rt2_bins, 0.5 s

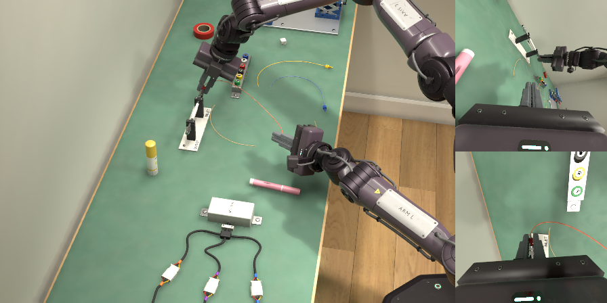R 393 -730 63, 27 -27 -92, -65 65 -38, 8. L 358 -450 80, 10 -96 -26, -40 -27 88, 0. Camera 1205 608 1305, -40 -61 -69, -83 55 0

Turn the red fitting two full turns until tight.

0 128 127 128 161 160 130 243 128 128 128 128 128 128 248
